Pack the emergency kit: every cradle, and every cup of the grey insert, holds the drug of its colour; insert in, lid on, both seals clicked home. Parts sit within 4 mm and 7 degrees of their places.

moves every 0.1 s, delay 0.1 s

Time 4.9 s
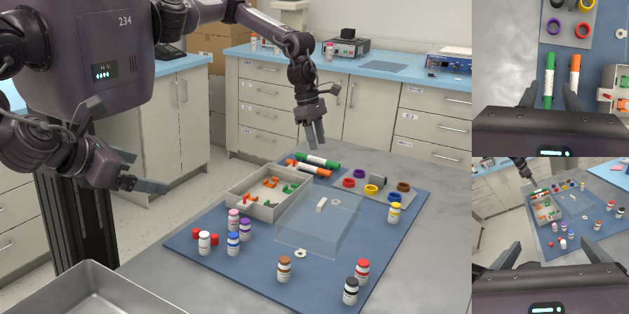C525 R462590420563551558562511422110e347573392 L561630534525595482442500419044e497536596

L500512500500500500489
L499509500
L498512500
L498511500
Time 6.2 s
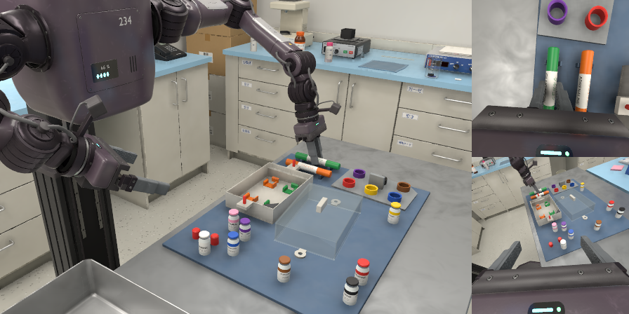C525 R462590420563551558562511422110e347573392 L562639534525595482442500418019e499538594

L498480499500494500500
L496474496500489500500
L494471492500484500500
L491474487500481500500
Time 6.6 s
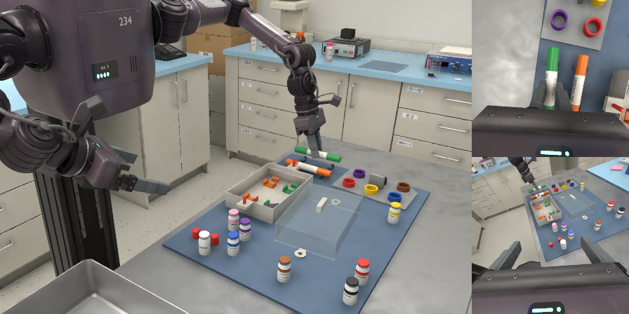C525 R462590420563551558562511422110e347573392 L561631532527595485453500412019e497537595

L488479481500481500500
L486484478500481500500
L485488477500481500500
L484492476500481500500
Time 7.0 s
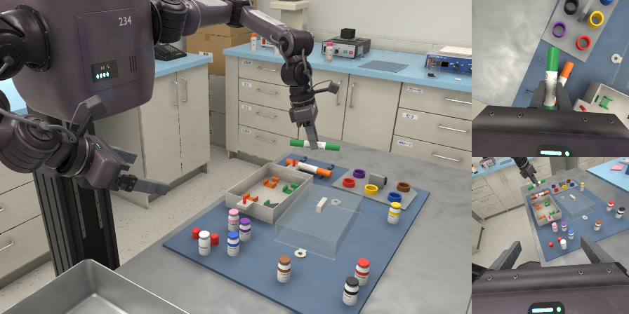C525 R462590420563551558562511422110e347573392 L556622524530595494481500402019e503539591

L483493475500481500500e526507474
L483495475500481500500
L483497474500481500500e528502467
L483500476500482501500e528489464
